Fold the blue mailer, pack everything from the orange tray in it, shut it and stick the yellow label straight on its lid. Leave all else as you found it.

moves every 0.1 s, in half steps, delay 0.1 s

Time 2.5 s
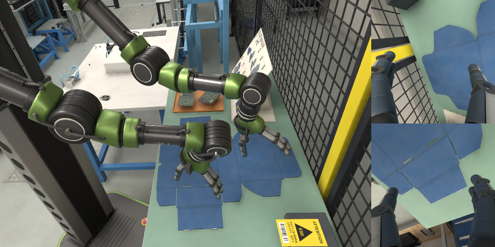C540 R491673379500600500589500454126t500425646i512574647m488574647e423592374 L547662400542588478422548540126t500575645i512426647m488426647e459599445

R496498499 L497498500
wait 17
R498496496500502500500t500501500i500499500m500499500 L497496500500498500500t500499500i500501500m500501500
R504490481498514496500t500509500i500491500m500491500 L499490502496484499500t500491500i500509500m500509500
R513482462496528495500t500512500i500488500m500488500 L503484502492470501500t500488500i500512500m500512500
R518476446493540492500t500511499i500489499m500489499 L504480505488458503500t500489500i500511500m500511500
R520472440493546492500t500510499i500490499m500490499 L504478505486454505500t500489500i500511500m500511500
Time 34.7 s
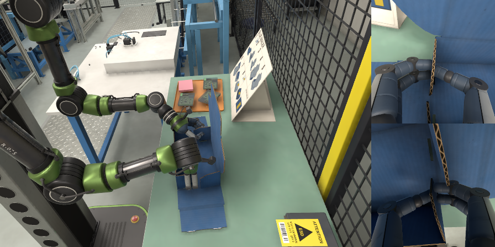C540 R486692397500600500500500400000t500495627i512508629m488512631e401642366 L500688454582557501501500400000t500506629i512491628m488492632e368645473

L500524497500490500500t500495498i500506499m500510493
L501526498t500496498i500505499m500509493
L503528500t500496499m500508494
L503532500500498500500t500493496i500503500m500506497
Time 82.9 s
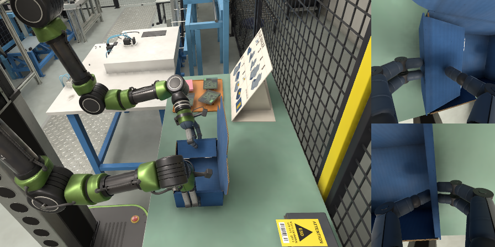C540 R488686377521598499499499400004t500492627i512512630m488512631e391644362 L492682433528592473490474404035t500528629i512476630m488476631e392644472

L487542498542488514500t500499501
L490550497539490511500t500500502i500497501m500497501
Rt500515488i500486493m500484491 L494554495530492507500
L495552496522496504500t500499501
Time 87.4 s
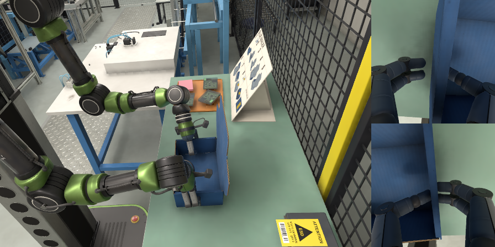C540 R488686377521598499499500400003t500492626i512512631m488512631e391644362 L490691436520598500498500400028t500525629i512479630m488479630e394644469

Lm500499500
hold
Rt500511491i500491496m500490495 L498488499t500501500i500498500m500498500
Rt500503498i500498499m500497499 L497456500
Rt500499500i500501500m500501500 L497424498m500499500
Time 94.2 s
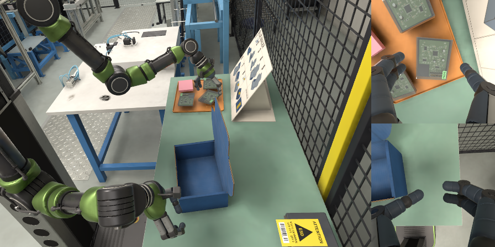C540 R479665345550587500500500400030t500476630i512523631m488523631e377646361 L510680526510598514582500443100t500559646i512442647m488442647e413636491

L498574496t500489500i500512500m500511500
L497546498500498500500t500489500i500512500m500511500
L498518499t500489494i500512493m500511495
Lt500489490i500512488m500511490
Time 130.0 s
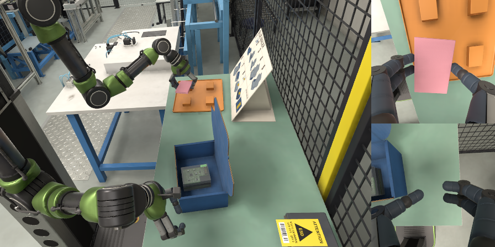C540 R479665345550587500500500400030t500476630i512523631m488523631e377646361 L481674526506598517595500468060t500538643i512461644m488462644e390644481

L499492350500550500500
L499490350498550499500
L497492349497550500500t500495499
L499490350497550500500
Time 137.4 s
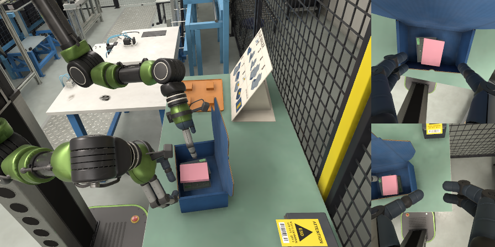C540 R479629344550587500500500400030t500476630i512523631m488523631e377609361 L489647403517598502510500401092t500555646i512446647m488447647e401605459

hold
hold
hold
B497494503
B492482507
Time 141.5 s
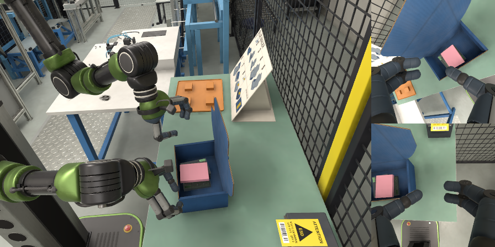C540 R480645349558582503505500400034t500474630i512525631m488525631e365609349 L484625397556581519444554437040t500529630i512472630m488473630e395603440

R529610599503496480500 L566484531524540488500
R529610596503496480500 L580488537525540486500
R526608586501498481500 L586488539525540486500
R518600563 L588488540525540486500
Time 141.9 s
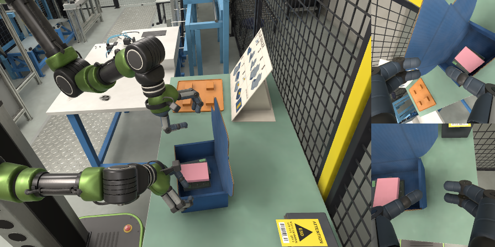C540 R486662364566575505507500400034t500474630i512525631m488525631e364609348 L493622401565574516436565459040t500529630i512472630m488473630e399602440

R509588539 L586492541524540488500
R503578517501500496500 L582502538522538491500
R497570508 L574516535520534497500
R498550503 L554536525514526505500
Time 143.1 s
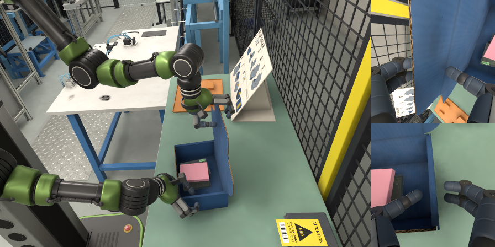C540 R488684372571571506508500400034t500474630i512525631m488525631e371609348 L515635410564576505424565494040t500529630i512472630m488473630e413595440

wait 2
Rt500504500i500495500m500496500 Lt500495499i500504500m500504500
Rt500505500m500495500 Li500505500m500505500
Rt500505500i500494500m500495500 Lt500495500m500505500
Rt500505500i500494500m500495500 Lt500495500i500505500m500505500
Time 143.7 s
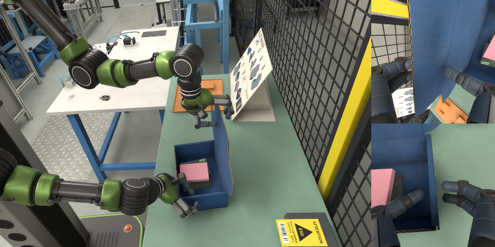C540 R488684372571571506508500400026t500478630i512521631m488521631e371609348 L515635410564576505424564494032t500525629i512476630m488476630e413595440

Rt500505500i500494500m500495500 Lt500496500i500505500m500505500
Rt500505500i500494500m500495500 Lt500495500m500505500
Rt500505500i500494500m500495500 Lt500495500i500505500m500505500
Rt500505500i500494500m500495500 Lt500496500i500504500m500505500
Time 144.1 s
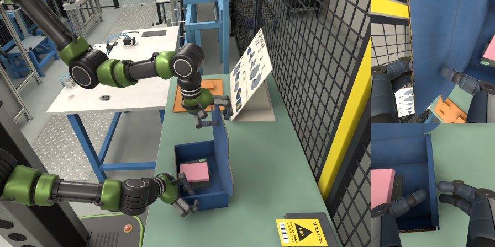C540 R488684372571571506508500400014t500484630i512514631m488516631e371609348 L515635410564576505424564494021t500519629i512481630m488482630e413595440

Rt500505500i500494500m500495500 Lt500495500i500504500m500505500
Rt500505500i500500499m500495500 Lt500495500i500504500m500505500
Rt500501500i500498499m500499500 Lt500495500i500504500m500505500
Rt500507495i500493496m500495497 Lt500495500i500504500m500505500
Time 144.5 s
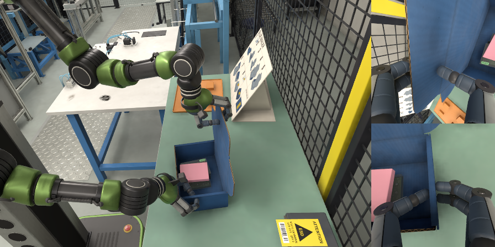C540 R488684372571571506508500400007t500488630i512512632m488512631e371609348 L515635410564576505424564494010t500514629i512486630m488488630e413595440

Rt500514489i500487493m500490493 Lt500501500i500505500m500505500
Rt500518485i500484490m500486490 Lt500499499i500500501m500501499
Rt500517487m500487492 Lt500492495i500504497m500505496
Lt500485490i500509494m500510493
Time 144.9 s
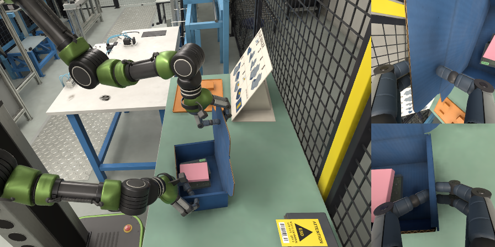C540 R489684372571571505508500400004t500490628i512510630m488510630e371609348 L515635410564577505424564494007t500513629i512489631m488490631e413595440

L492498501501500498500t500482487i500513492m500514491
L468500499501500488500t500485489
L439502495502498477500t500486491m500514491
L416510493503498465500i500512493
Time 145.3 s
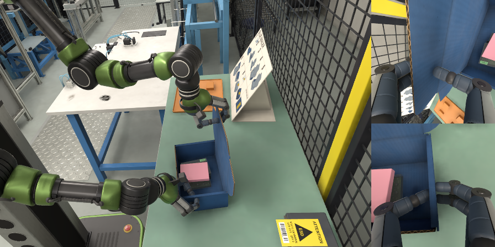C540 R489684372571571505507500400004t500489628i512510630m488510630e371609348 L513635410566575505425566494000t500508626i512491629m488491630e412596440

L406514493504500461500
L419516495505500456500t500487492m500514492
L442514497504500454500
L480508500504500451500
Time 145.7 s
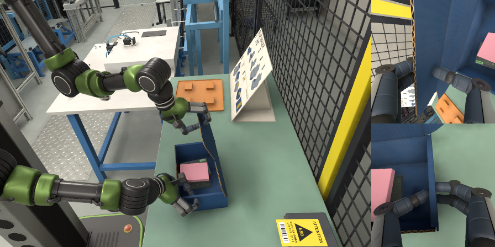C540 R488684372571571505507500400004t500489628i512510630m488510630e371609348 L501636409578563507438578495000t500507626i512491629m488492629e393604445

R500498500 L508502503504500451500
L526498505504500448500
L534500505504500448500m500515490
L535502506505500446500
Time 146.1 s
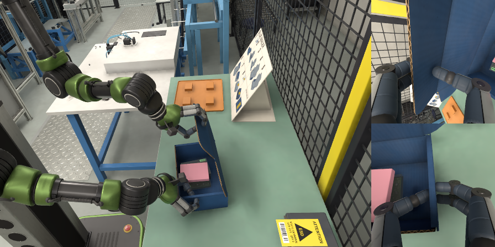C540 R489684372571571505507500400004t500489628i512510630m488510630e371609348 L501636409592538508463593497000t500508626i512490630m488491631e383607449

L531506505505500446500
L522510504505500446500
L510514503505500446500t500487492i500513491
L502518501505502449500
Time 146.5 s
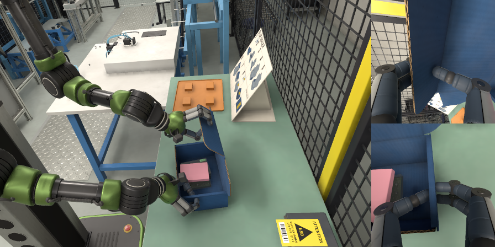C540 R489684372571571505507500400004t500489628i512510630m488510630e371609348 L506636409599511509490599499000t500508626i512491630m488491631e380608450

L497520500504502451500
L497516500503502465500
L497510500501502478500
hold
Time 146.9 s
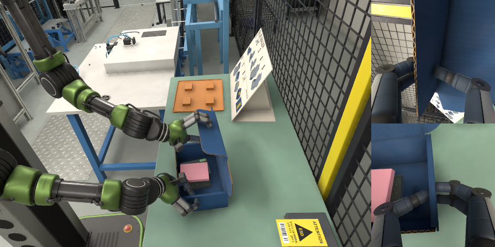C540 R489684372571571505507500400004t500489628i512510630m488510630e371609348 L506638409599487509513599501000t500507626i512491629m488492630e379608450

hold
Lt500488493i500511493
hold
L499502502t500491495i500509495m500511493
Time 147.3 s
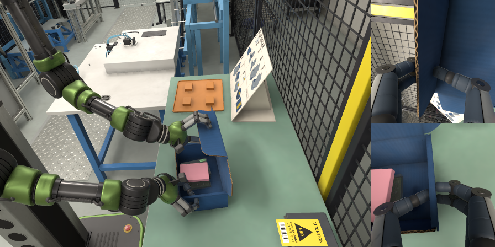C540 R489684372571571505507500400004t500489628i512510630m488510630e371609348 L506638409598485508515599501000t500507627i512492629m488492629e379608450

L499508502500500500500t500497499i500503499m500504498
L498516503t500501500i500499500m500499500
L496526502500500503500t500502500i500498500m500498500
L496532502t500504500i500498499m500498499
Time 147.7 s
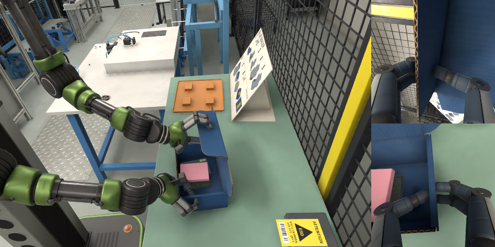C540 R489684372571571505507500400004t500489628i512510630m488510630e371609348 L506639409599485508515599501001t500507627i512489630m488489630e379608450

L496532502499500504500t500505500i500498499m500499499
L496534502500500507500t500513501i500491499m500490499
L495538504499500514500t500512502i500490500m500490499
L495542504498500523500t500509502i500491499m500492498
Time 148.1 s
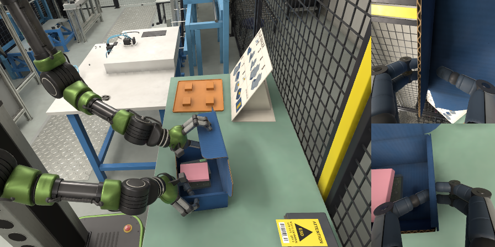C540 R489684372571571505507500400004t500489628i512510630m488510630e371609348 L506644409599488508512599501021t500517628i512479630m488479631e380608450

L496544502497500530500t500505501i500496499
L500546503497500535500t500502501
L508546503497500538500i500504500m500504499
L512542504495500536500i500506499m500507498
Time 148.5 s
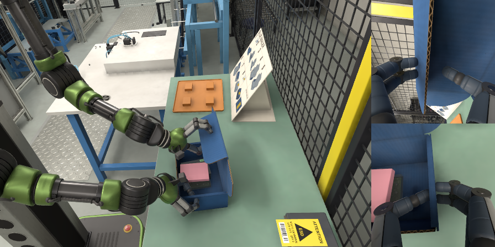C540 R489684372571571505507500400004t500489628i512510630m488510630e371609348 L506649409600500508500600500038t500523629i512469630m488469631e381608449

L510530503497500528500i500508499m500509498
Li500508499m500509499
L502508501i500507499m500508499
Li500506499m500506500
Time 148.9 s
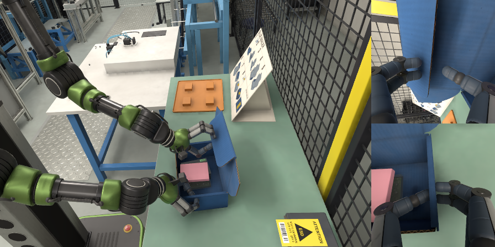C540 R489684372571571505507500400004t500489628i512510630m488510630e371609348 L508655409598517508484599499032t500524629i512474630m488476630e384607448

Li500505499
hold
Li500502500m500503500
Lm500502500
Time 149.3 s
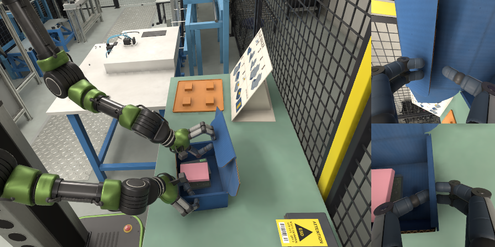C540 R489684372571571505507500400004t500489628i512510630m488510630e371609348 L508655409598517508483599499028t500524629i512479630m488479630e384607448

Rt500513492i500488494m500490495 L493496500t500504500i500496501m500498500
Rt500504497i500496498m500496498 L462478497t500507500i500491501m500493501
Rt500499500i500501500m500501500 L425460494i500490501m500492501
Rt500498500i500502500m500502500 L391458496497500500500t500504500i500492500m500492500
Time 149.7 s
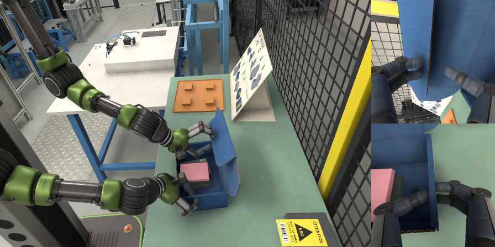C540 R488684372571571505507500400005t500488629i512511631m488511630e371609348 L505654409598517508483598499038t500528630i512474630m488474630e383607449

Rt500497500i500503500m500503500 L375466505492500504500i500498500m500495500
Rt500496500i500504500m500504500 L388476527483500513500
Rt500487500i500512500m500512500 L415482551473500520500
Rt500484501i500516500m500516501 L445482568465502524500m500501500
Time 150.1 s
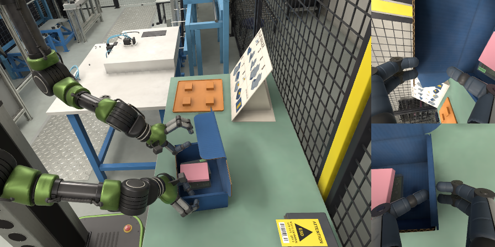C540 R488684372571571506508500400014t500484629i512515631m488515630e371609348 L487649411597522507479597493045t500531630i512469631m488468631e369609457

R497494500 L467482578461502526500m500502500
R481462499500498500500 L479482579461502526500
R468426493500494500500m500503500 L483482580460500528500
R463396483500486497500 L483482580460500528500
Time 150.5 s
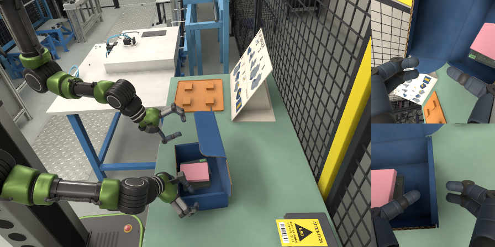C540 R487681372571571506508500400042t500470630i512529631m488529631e370609348 L482647423593537501464590474044t500531630i512470631m488469631e359609462

R474384471498474496500 L486480579460500528500
R488388462498464496500 L490482577460502528500
R502398457498458496500 L501484573460502528500
R509404454498456496500 L515488563460502528500
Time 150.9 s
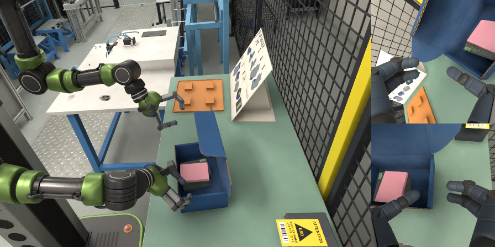C540 R483664368570569515522499402043t500469630i512530631m488530631e363609348 L480645435586550491451575456044t500531630i512470631m488470631e355609460

R514410453499454494500 L527492555461500529500
R524418458498454493500 L542494544461500529500
R536428462498454493500 L552496534461500529500
R554446470496454495500 L564498527461502529500
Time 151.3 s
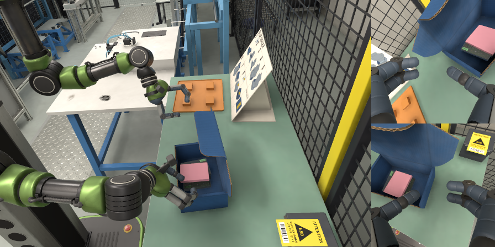C540 R486650361567567532545497411043t500469630i512530631m488530631e371609348 L485644443577560478440556442044t500531630i512470631m488470631e364609458

R575466479498454496500 L571500522461502529500
R595484486498454496500 L576500521461502529500
R607496490498454496500 L577502520461500529500
R612500493498454496500 L577502520460500528500
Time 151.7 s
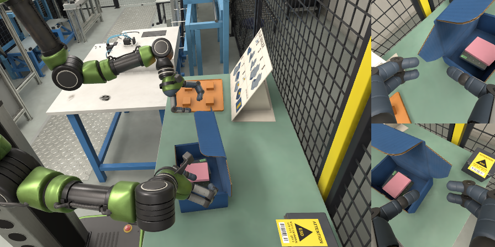C540 R498645358559566547566495425043t500469630i512530631m488530631e390607343 L496645446567565464433532433044t500531630i512470631m488470631e383608461

R607500497498456496500 L571500518463500527500
R576498499498468496500 L549498514473500520500
R542496501 L527496507484500511500
hold
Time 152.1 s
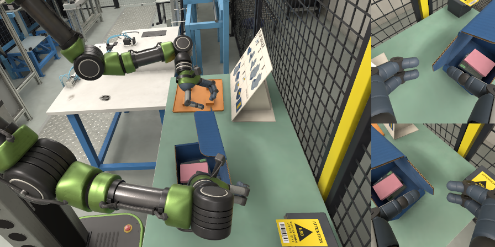C540 R514646358549565558580493441043t500469630i512530631m488530631e416597336 L507645449558566452430510430044t500531630i512470631m488470631e401602467

hold
hold
hold
hold
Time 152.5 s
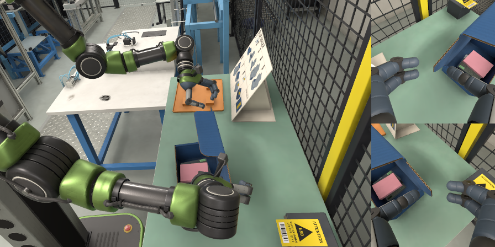C540 R514645358548565559581492442043t500469630i512530631m488530631e419595336 L507645449557566451430508429044t500531630i512470631m488470631e403601468

hold
hold
hold
L497498500
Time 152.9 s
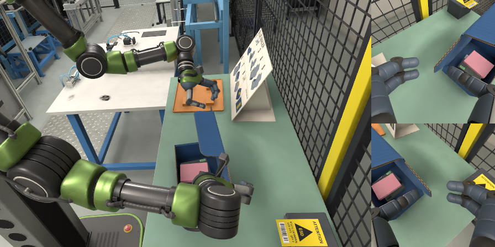C540 R515645358548565558581492442043t500469630i512530631m488530631e419595336 L507645449557566451430508429044t500531630i512470631m488470631e404601468

hold
hold
hold
R500508510500500503500t500505500i500496500m500496500 L504510488499502502500t500496500i500504500m500504500
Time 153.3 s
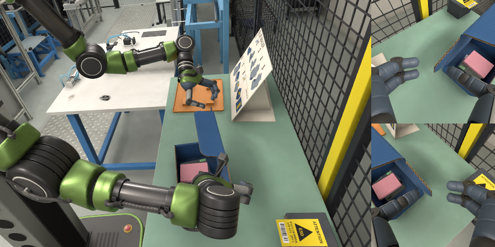C540 R515645358548565558581492442043t500469630i512530631m488530631e419595336 L507645449557566451430508429044t500531630i512470631m488470631e404601468

R502520521499500504500i500495500m500495500 L507520478499502504500t500495500i500505500m500505500
R502528531500500507500t500505500i500495500m500495500 L511528468500502507500t500495500i500505500m500505500
R501532536500502507500t500505500i500495500m500495500 L512532467500502507500t500495500i500505500m500505500
R501532536500502507500t500505500i500495500m500495500 L513532465500502507500t500495500i500505500m500505500
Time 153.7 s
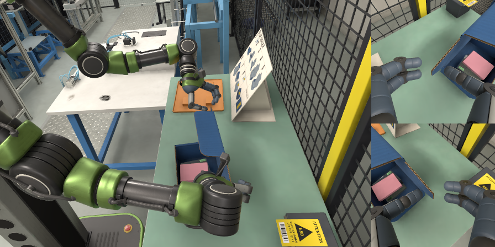C540 R515649361546567558581494442033t500475630i512525631m488525631e420594336 L509648445555567450429506430034t500526629i512475630m488475631e406601467

R501532533500502507500t500505500i500495500m500495500 L511532466500502507500t500495500i500505500m500505500
R498522523t500505500i500495500m500495500 L505522476t500495500i500505500m500505500
R495512514t500505500i500495500m500495500 L501512486t500495500i500505500m500505500
R492504507t500505500i500495500m500495500 L494504495t500495500i500505500m500505500
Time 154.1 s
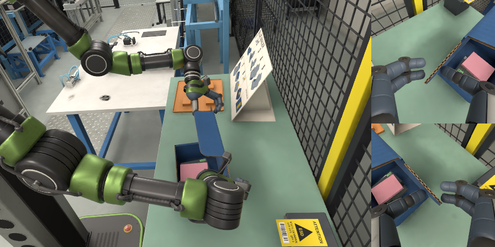C540 R516653366544568558581497441021t500481630i512519631m488519631e422593338 L511653441552569449428503431022t500520629i512481630m488481631e410599466

R492500501t500505500i500495500m500495500 L491500498t500495500i500505500m500505500
R490498500t500505500i500495500m500495500 Lt500495500i500505500m500505500
Rt500505500i500495500m500499500 L493500500t500495500i500505500m500505500
R493498500t500501500i500495500 L493500500t500500499i500505500m500500499
